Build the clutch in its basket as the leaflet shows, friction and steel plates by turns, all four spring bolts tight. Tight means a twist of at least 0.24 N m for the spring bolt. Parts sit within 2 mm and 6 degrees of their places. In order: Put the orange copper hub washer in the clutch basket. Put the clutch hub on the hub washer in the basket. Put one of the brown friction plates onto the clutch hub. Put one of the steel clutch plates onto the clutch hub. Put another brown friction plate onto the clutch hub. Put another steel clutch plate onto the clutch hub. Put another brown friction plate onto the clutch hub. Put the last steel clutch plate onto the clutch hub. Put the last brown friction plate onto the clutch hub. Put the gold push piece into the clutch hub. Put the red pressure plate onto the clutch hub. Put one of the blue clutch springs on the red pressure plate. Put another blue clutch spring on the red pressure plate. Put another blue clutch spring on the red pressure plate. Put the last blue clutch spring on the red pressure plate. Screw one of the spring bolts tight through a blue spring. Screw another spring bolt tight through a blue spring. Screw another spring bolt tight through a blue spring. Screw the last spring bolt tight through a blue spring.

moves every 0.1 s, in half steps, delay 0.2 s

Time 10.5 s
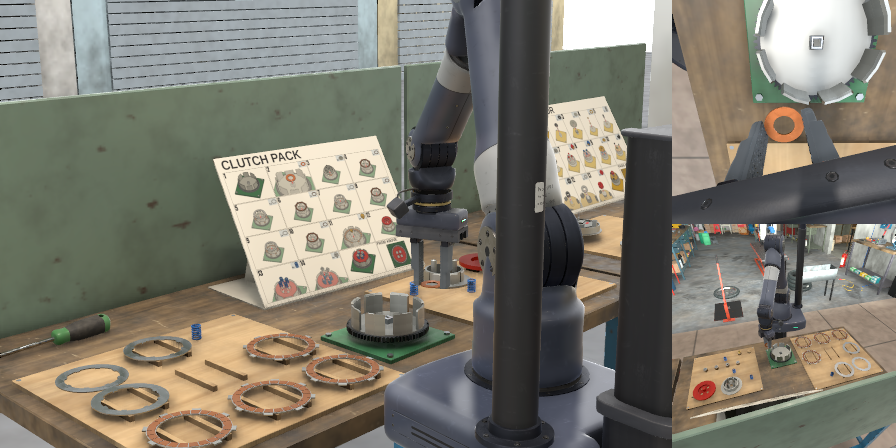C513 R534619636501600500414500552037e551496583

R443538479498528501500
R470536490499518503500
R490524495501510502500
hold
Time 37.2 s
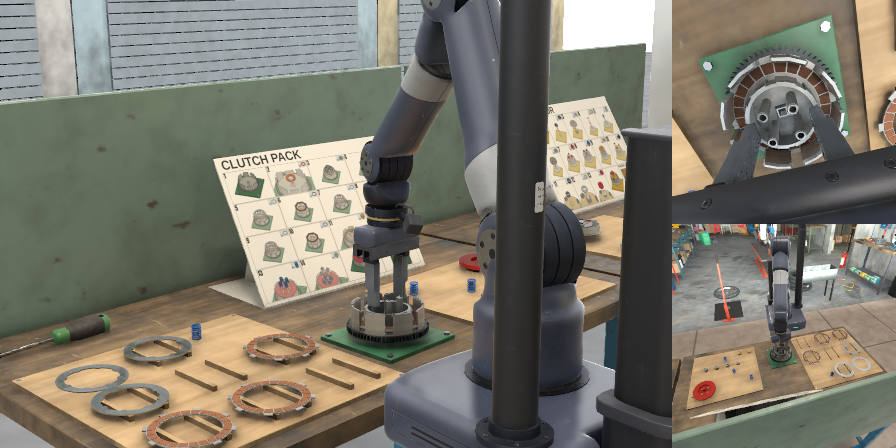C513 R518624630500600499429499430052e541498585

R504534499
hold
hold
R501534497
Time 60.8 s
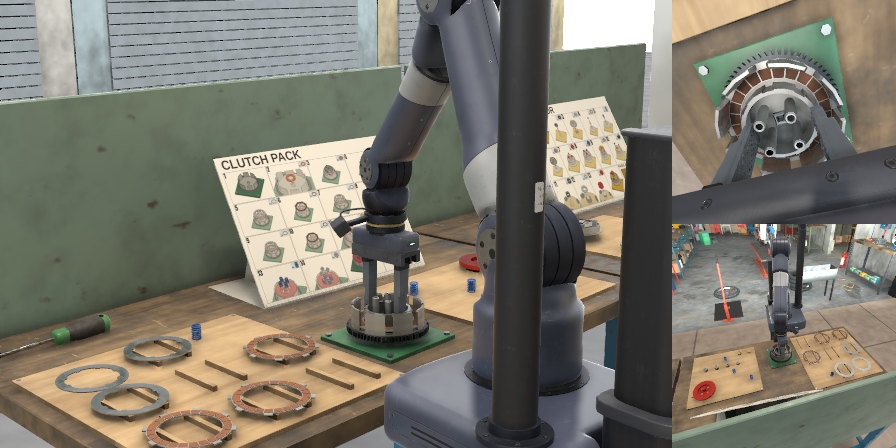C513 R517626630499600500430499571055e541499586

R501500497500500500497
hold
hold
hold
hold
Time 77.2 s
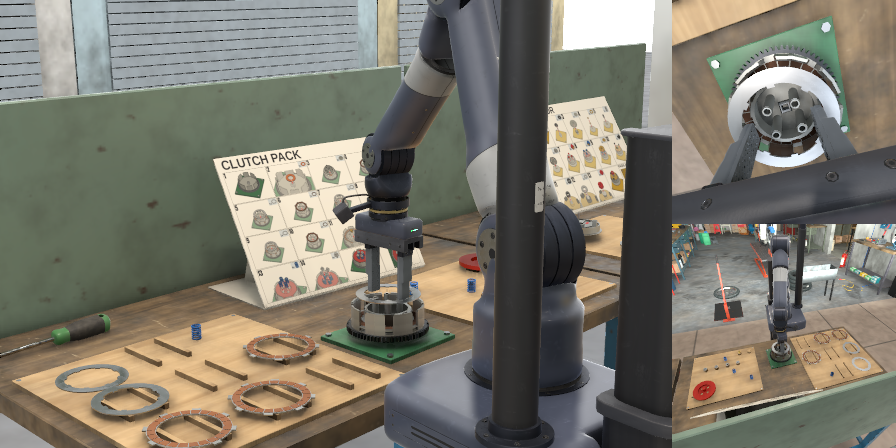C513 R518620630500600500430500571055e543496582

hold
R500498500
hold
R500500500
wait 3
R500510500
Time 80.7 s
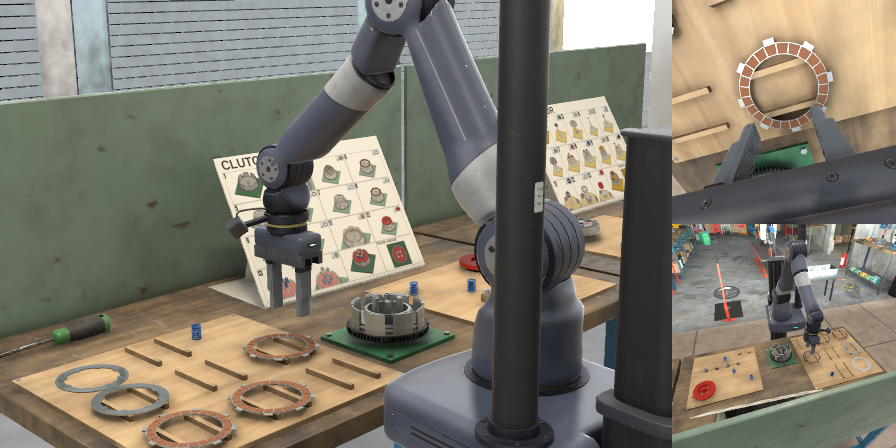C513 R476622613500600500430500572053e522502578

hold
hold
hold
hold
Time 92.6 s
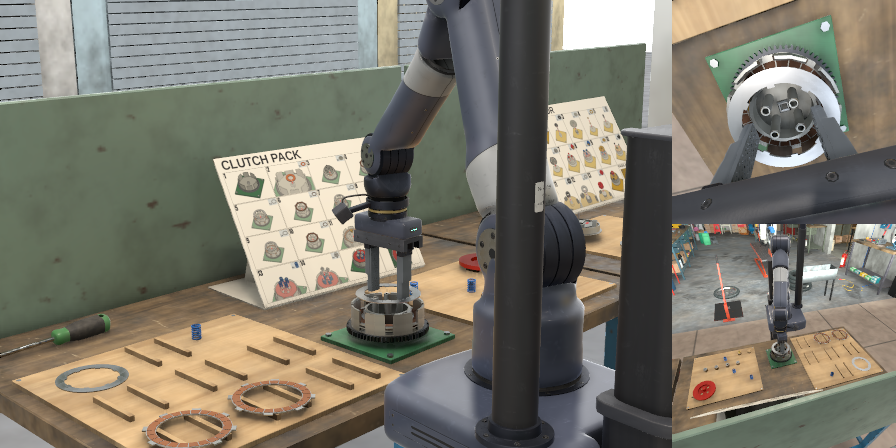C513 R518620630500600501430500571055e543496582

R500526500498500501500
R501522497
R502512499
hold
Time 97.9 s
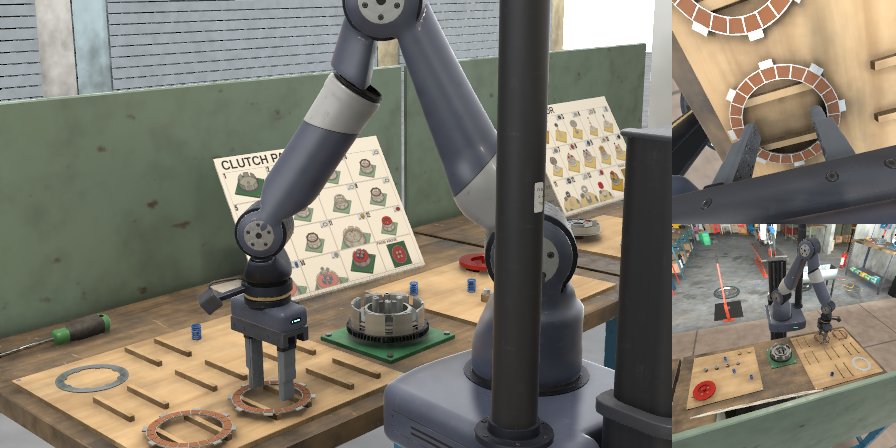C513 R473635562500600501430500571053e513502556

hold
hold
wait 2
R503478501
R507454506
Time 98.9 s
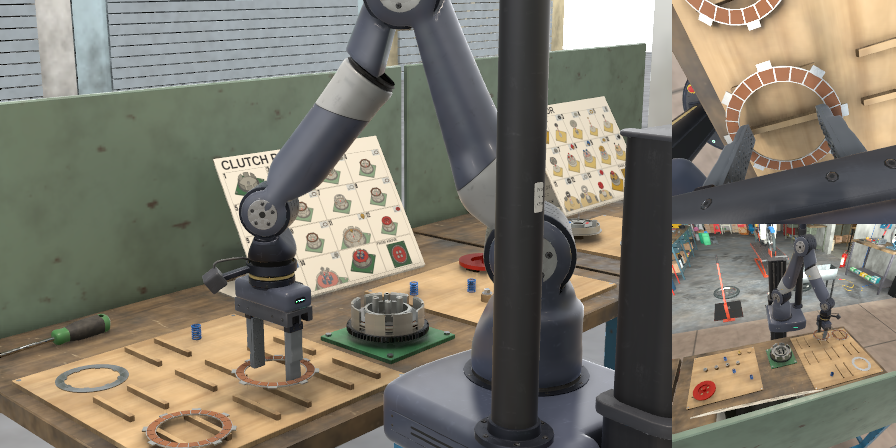C513 R476625565500600500430500571065e521498556

R557478587
R558490591
R559496593
R559498593
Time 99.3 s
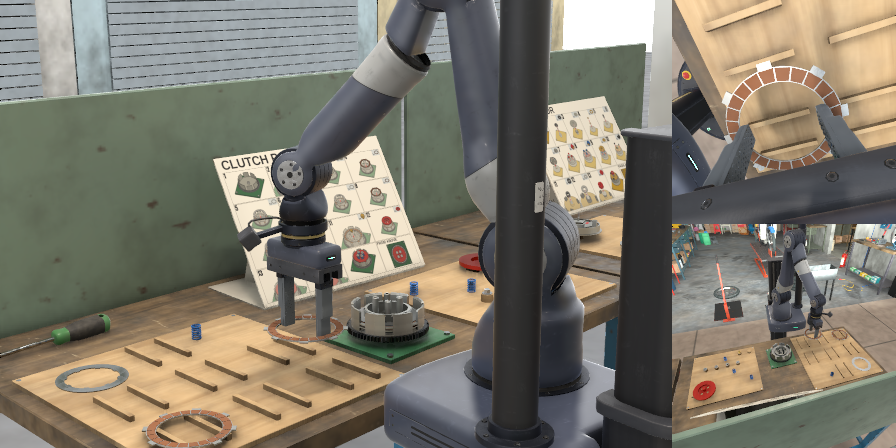C513 R487617582499600499430500571065e535493560

R561500592
R559502593
R560502595
R559502593
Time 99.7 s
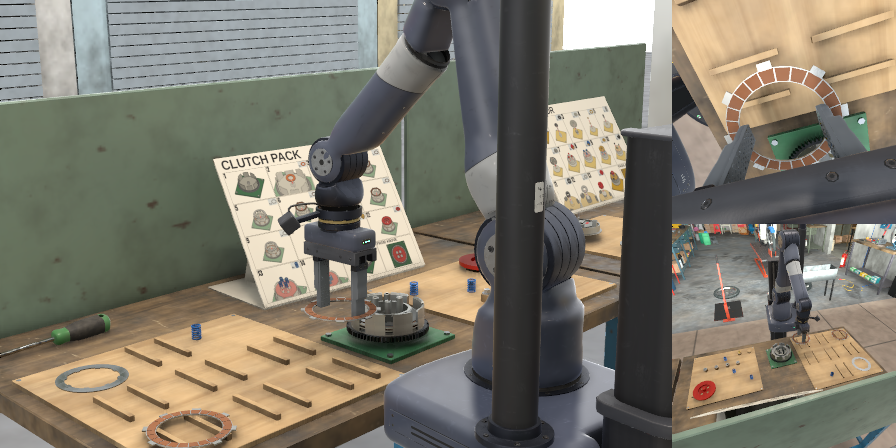C513 R501617605500600499430500571065e540493568

R558506591
R557508587
R543514567
R529516547
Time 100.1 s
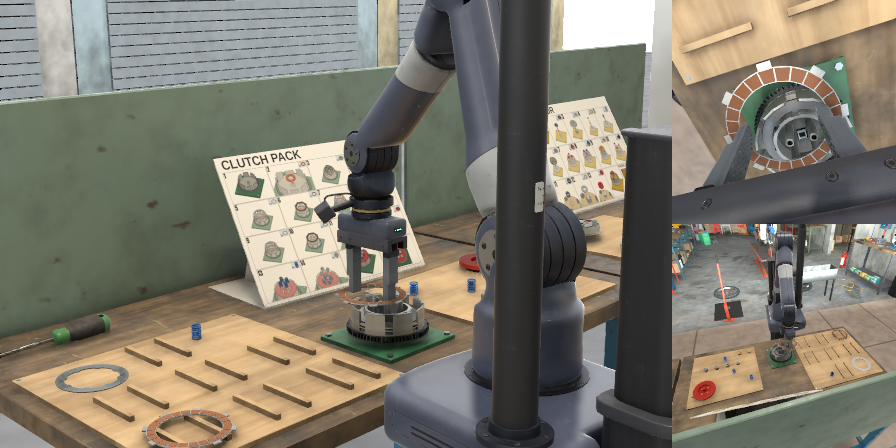C513 R514618624500600499430500571065e543495578

R513510523
R505504507
R502500499
hold
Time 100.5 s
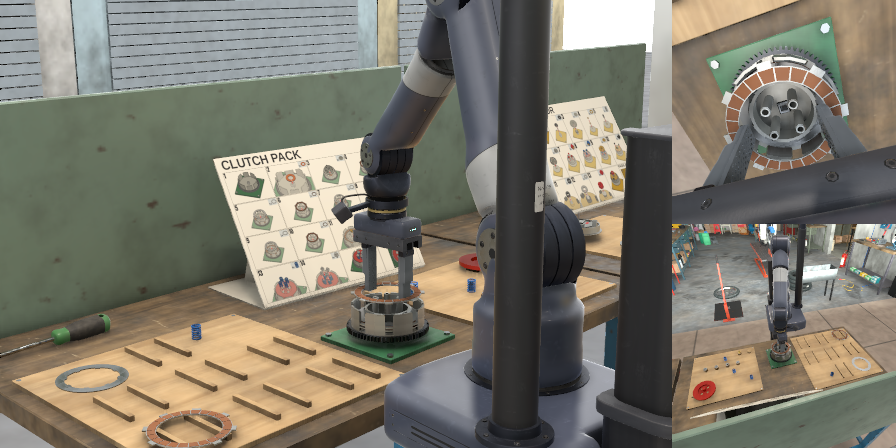C513 R518620630500600500430500571065e543496582

hold
hold
R499500498
hold
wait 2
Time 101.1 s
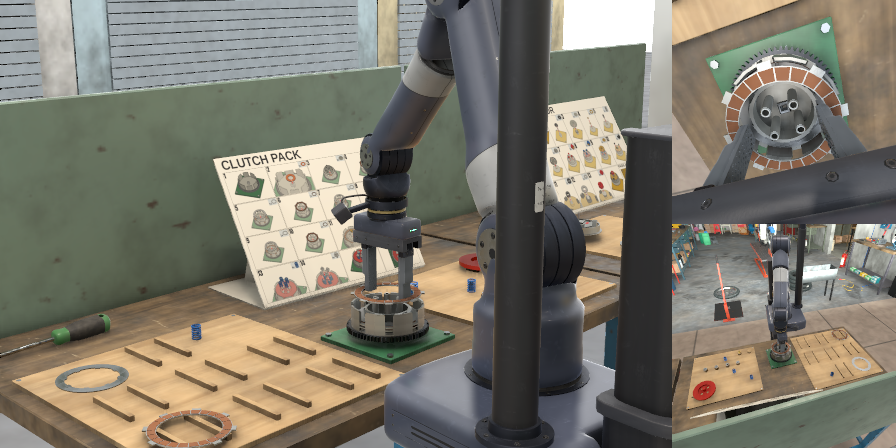C513 R518620630500600500430500571065e543496582

R502510499
R502522499
R502526499
R502520499
R500510500
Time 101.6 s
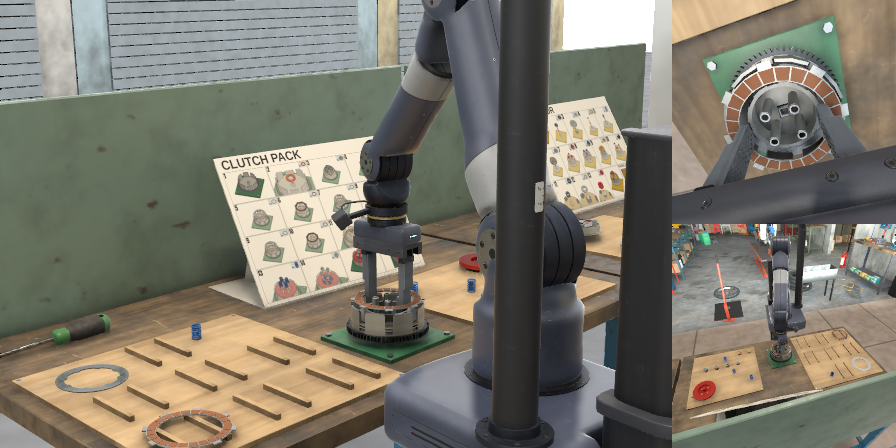C513 R518623630500600500430500571065e542497584

R500504500
hold
R502498499500498500490
hold
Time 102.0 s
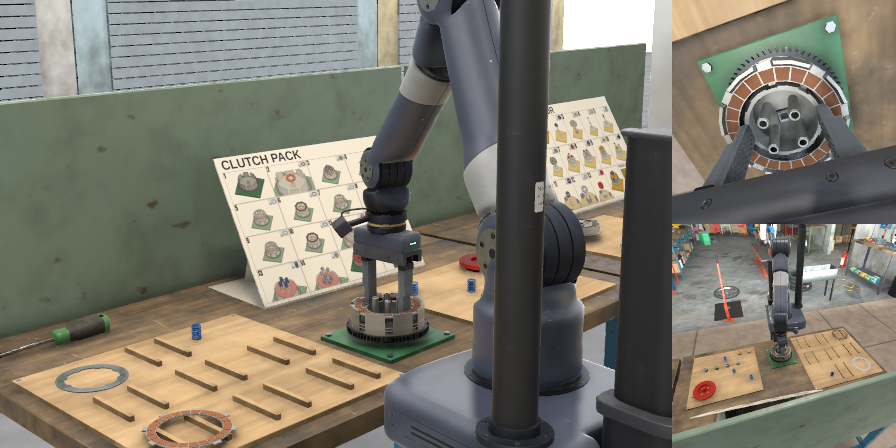C513 R518626630500600500430500571065e541498586

hold
hold
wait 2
R500480500
R497462497500500500491
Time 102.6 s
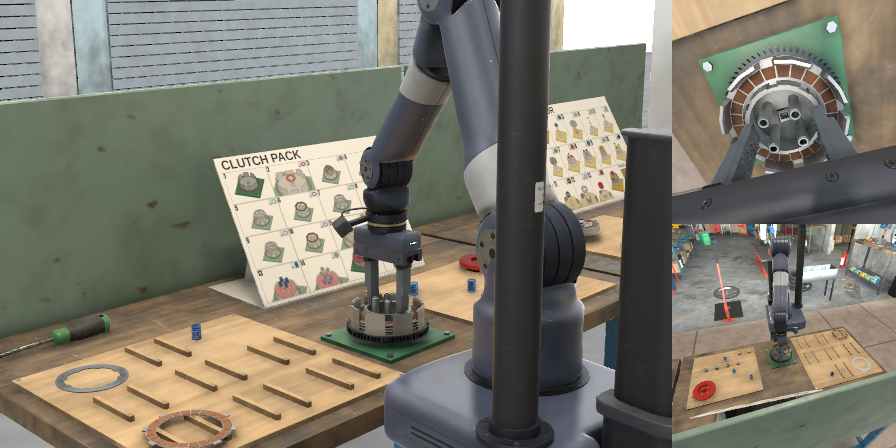C513 R518625630500600500429500571055e541498586

R474462488
R447472480
R422482470
R410490466
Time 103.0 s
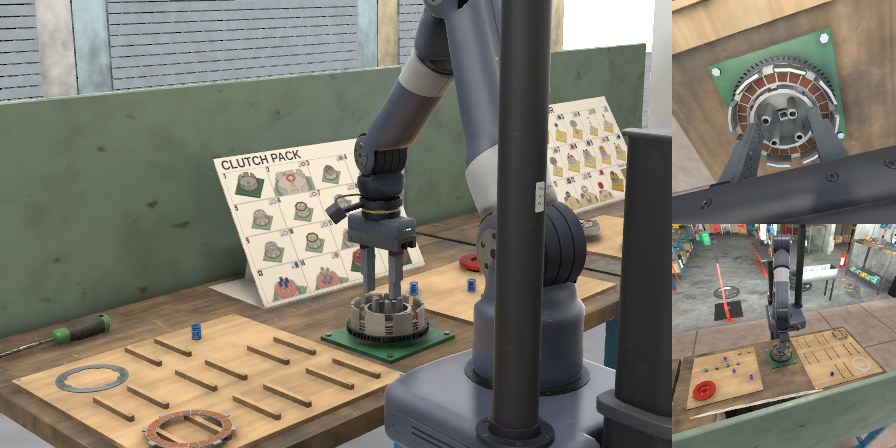C513 R514619628500600500429500571046e542496582

R405496464
R404498462
R404500462499502503500
R405500464
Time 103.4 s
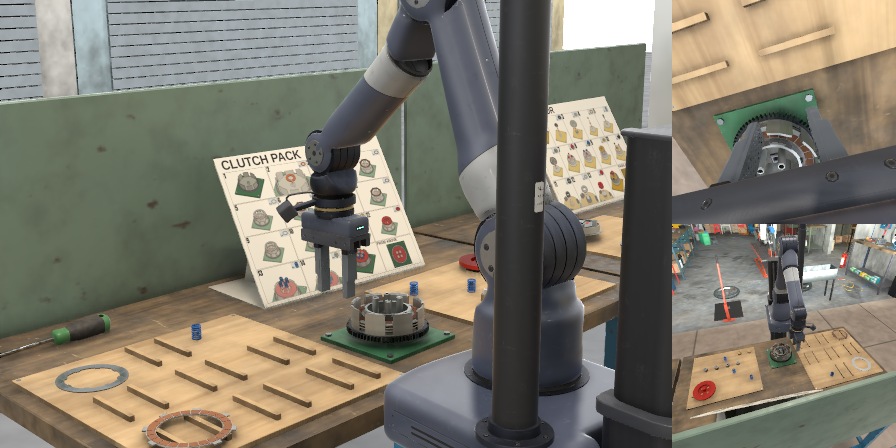C513 R491617620501600500429501571046e532498578

R405500464
R405500464
R405500464
R407500463
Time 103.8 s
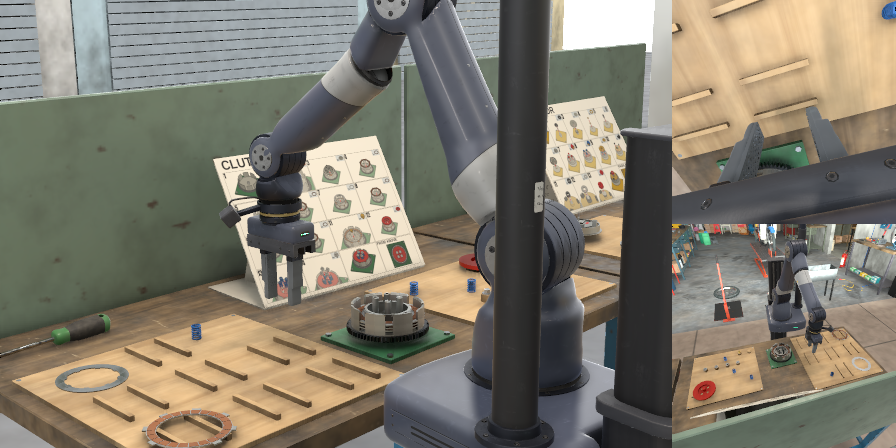C513 R473617613500600500430500571046e524500577

R407498463
R404498462
R405498464
R405500464
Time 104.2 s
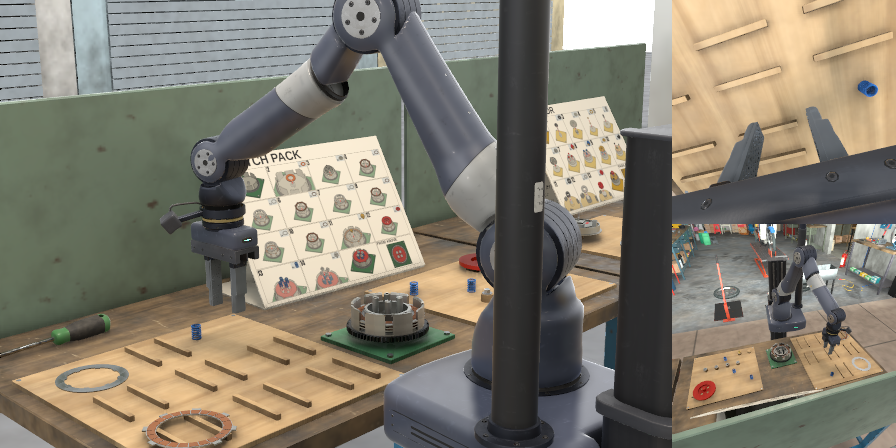C513 R449617604500600500430500571046e510508574

R407500463501500502500
R407500463
R405504464
R407510465
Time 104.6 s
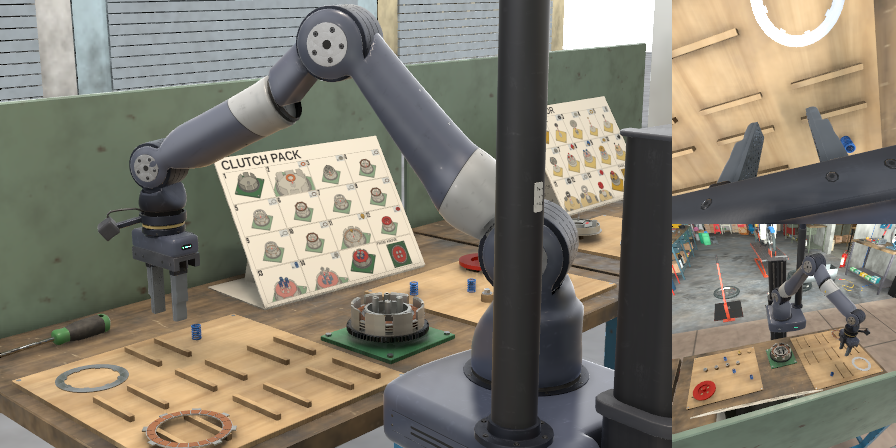C513 R427617596500600500430500571046e497517571

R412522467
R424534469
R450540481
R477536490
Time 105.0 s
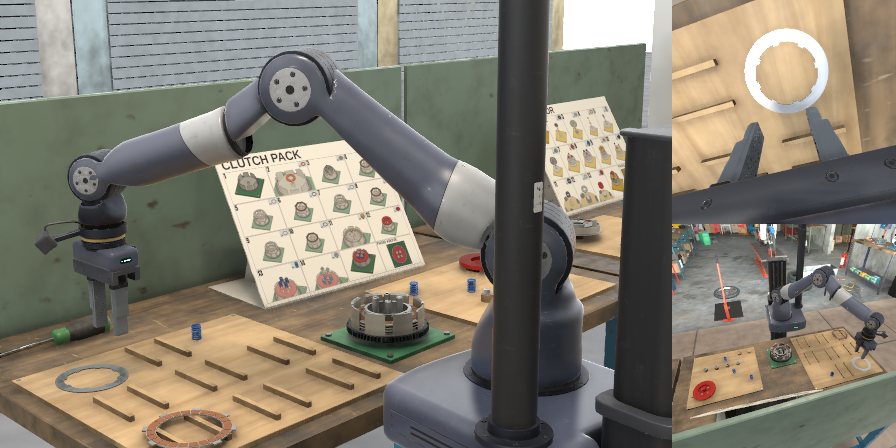C513 R408622589500600500430500571046e485533569

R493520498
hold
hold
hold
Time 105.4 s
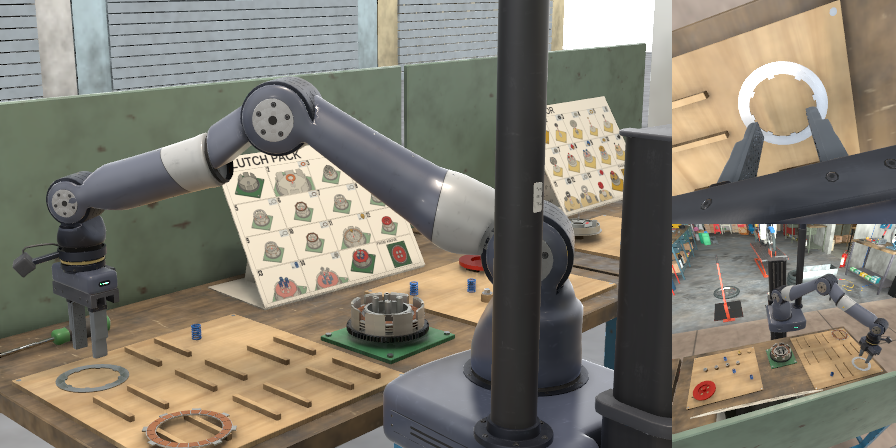C513 R404627588500600500430500571046e481538569

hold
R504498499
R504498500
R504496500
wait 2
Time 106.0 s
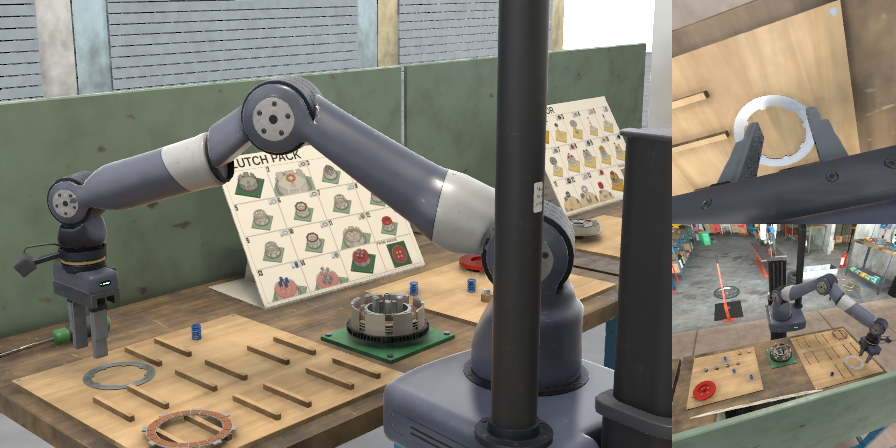C513 R404627588499600500430500571046e482538569

hold
R525498503
R545500506
R549506509500502500500
R539514507
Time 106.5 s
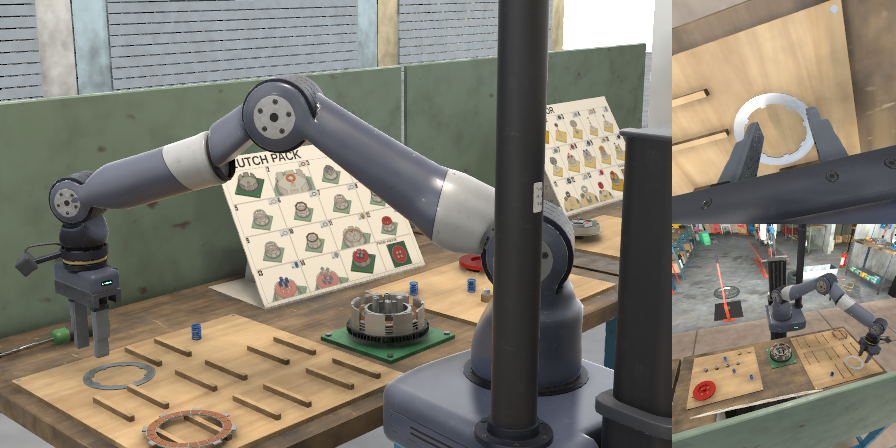C513 R406627588500600500430500571046e483536569

R522510502
hold
hold
hold
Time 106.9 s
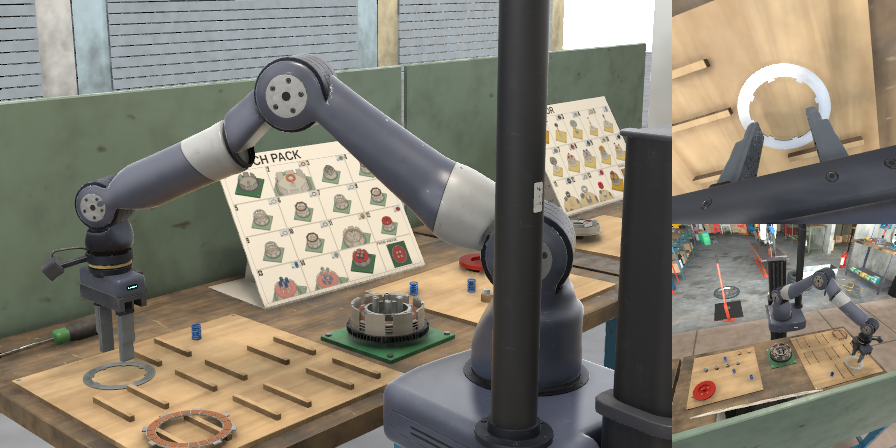C513 R414629590500600500430500572046e486530570

R503522501502492499500
R503544501502486499500
R503542501500490500500
R503524501501496502512
hold
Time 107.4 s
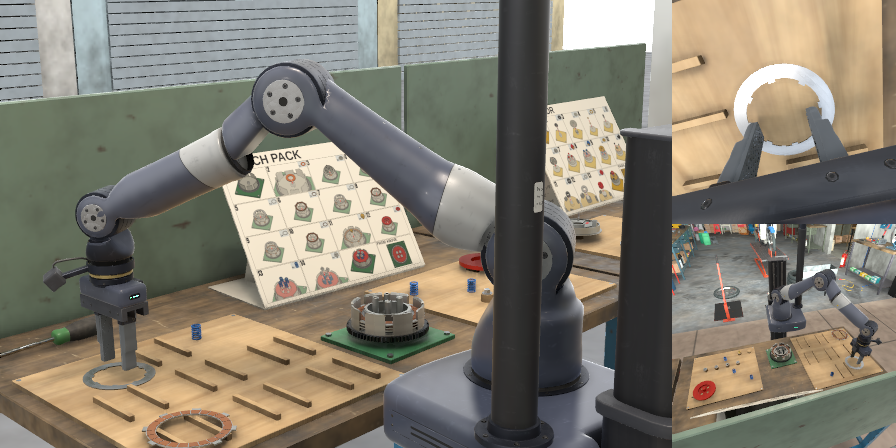C513 R414634590500600501427500568046e485533570

R502500499
hold
hold
hold
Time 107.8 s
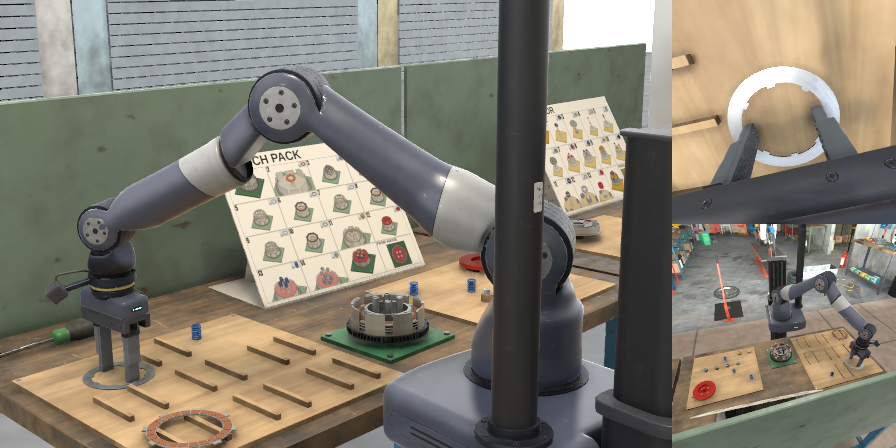C513 R414638590500600501426499567055e484534570

R504478499
R509456501
R522430507
R540420515500502500500
R563428525
R583446532
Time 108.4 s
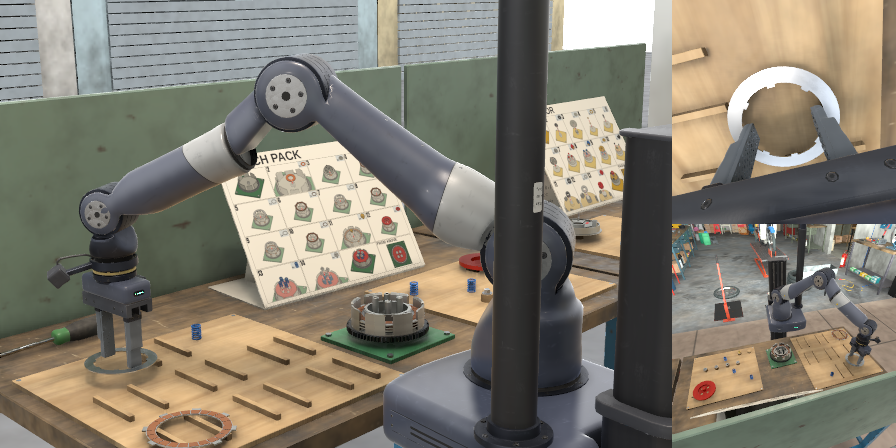C513 R416629590500600501426499567055e487529570

R593466535500502500500
R598480538
R600492539499502498500
R600496539
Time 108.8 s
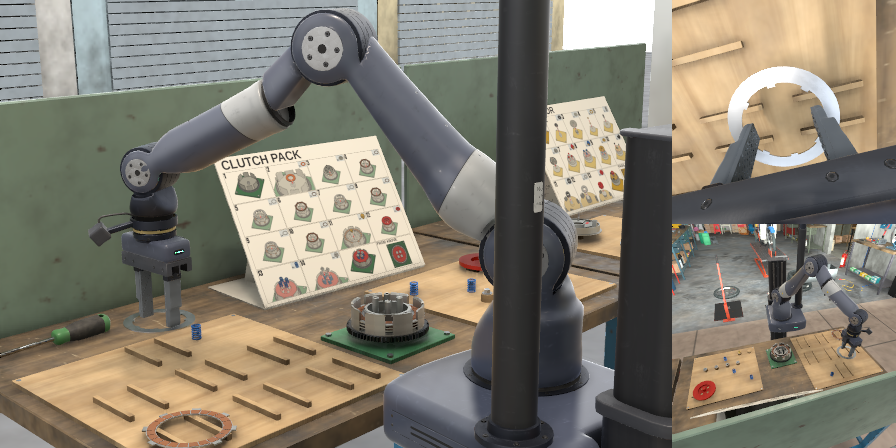C513 R432617597499600501427498568055e500514571

R600498539
R600498539500502500500
R600498539
R600498539
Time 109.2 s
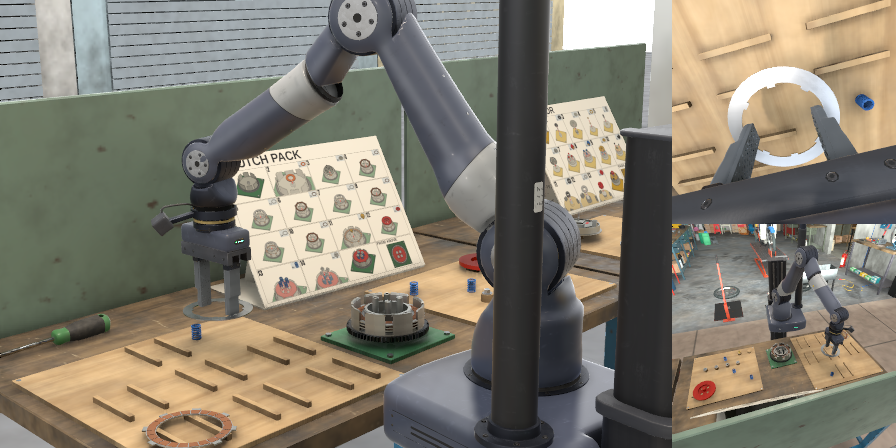C513 R456617606499600501427499569055e516504574

R600498539
R599498539500502500500
R599498539
R600498539501502497500
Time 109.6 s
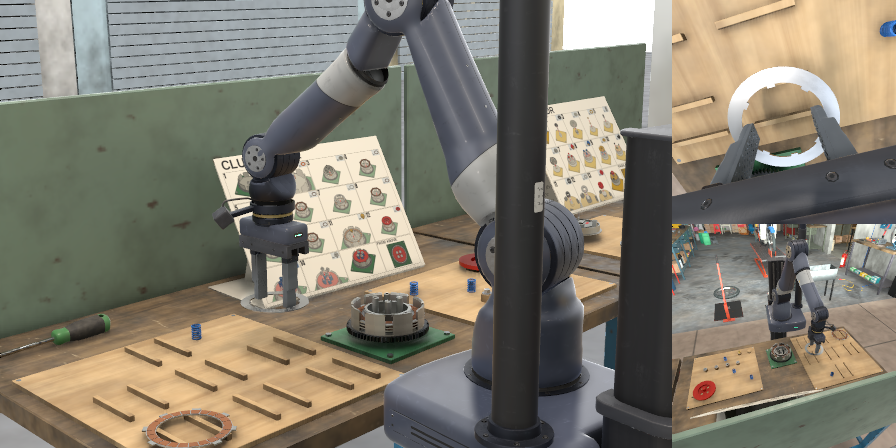C513 R475617613499600501428499569055e525500576

R599498539501502497500
R599500539
R596504538500502500500
R591506536
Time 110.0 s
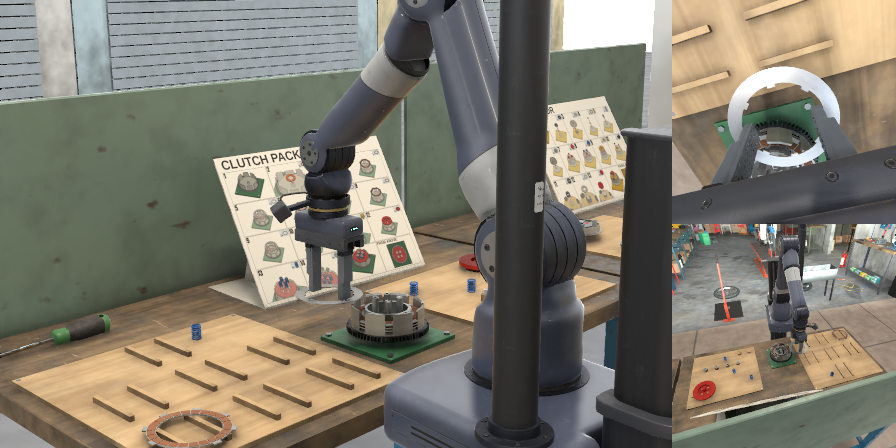C513 R499617623500600501429499570055e538496578

R571510529
R548514518
R523510509
hold
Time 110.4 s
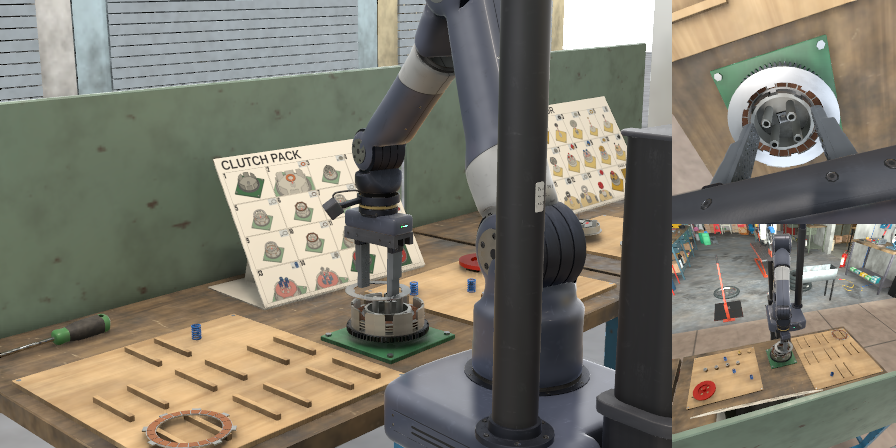C513 R516619629499600500429499571055e543496581

hold
hold
R502500499
R502502499
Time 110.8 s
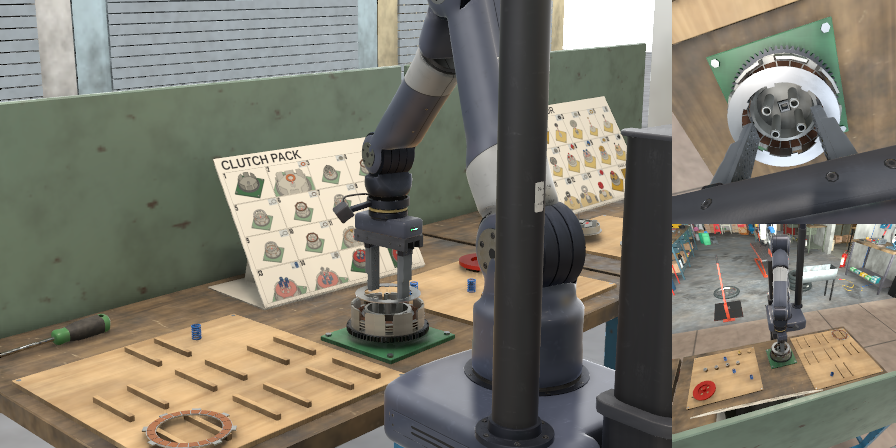C513 R518619630500600501429499571055e543496581

R502512499500502500500
R500522500
R501526502
R502522499
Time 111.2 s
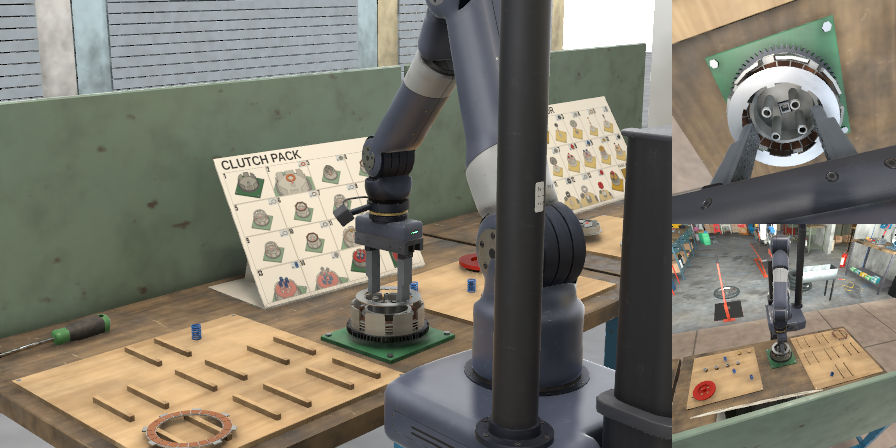C513 R518621630500600501430499571055e543496582

R502512499
hold
hold
R500498500501500502490
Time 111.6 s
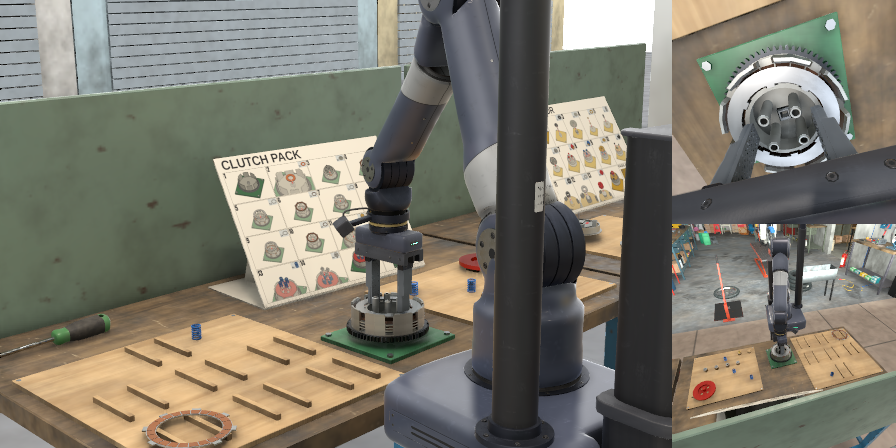C513 R518625630500600501430499571055e541498586

hold
R502500499500500500500
R502500499
hold
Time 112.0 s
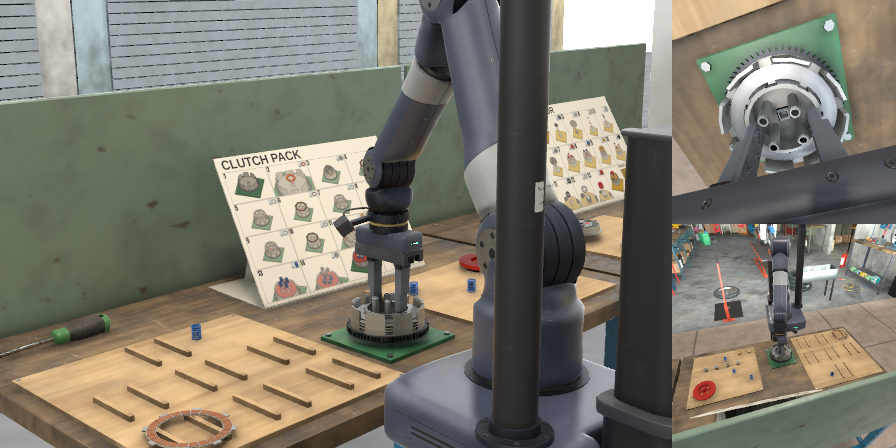C513 R518625630499600501430499571045e541498586

hold
hold
hold
R500500500
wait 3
R499478498
R495460493500500500508
R480460471
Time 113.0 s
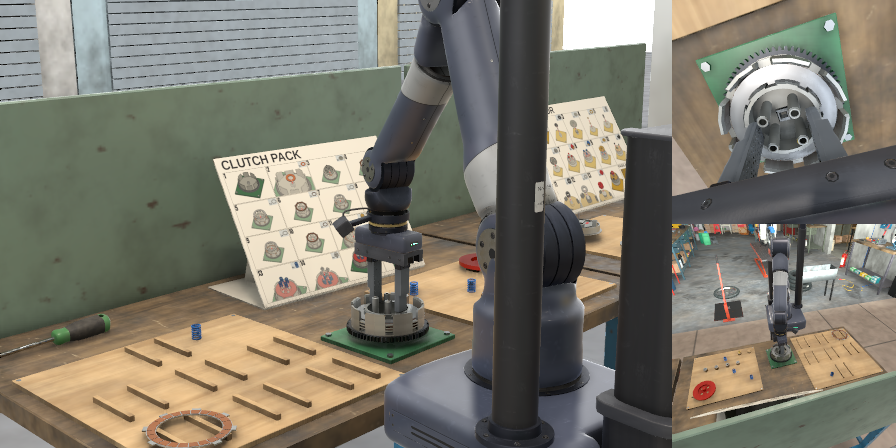C513 R518625630499600501430499571045e541498586

R462474446
R446484426
R438492417
R437496413
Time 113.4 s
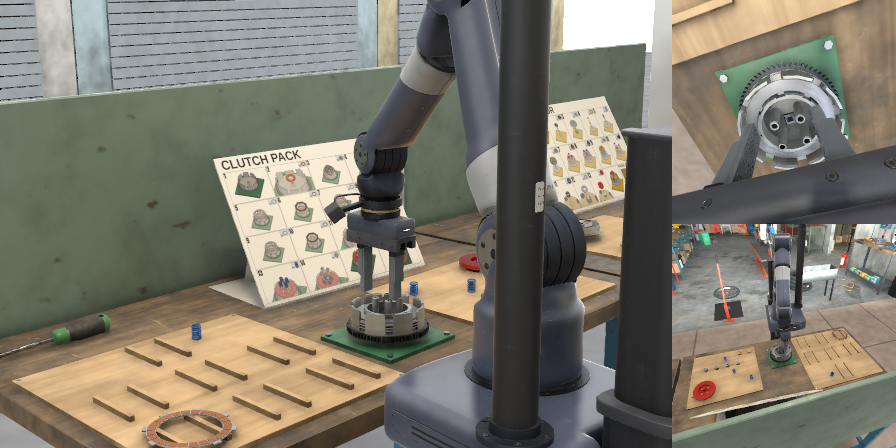C513 R513618624499600501430499571053e543495578

R436498411
R436500411
R435500414
R435500414
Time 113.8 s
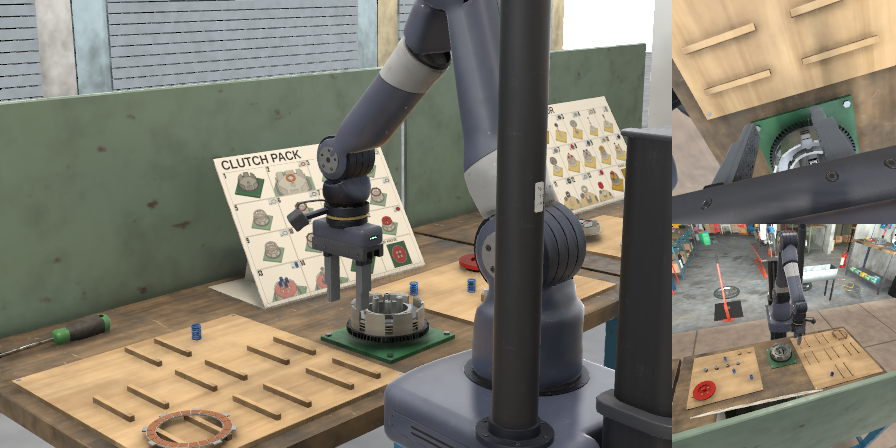C513 R499617606500600501430499571053e539493569

R435500414
R434500412498500501500
R435500414
R435500414
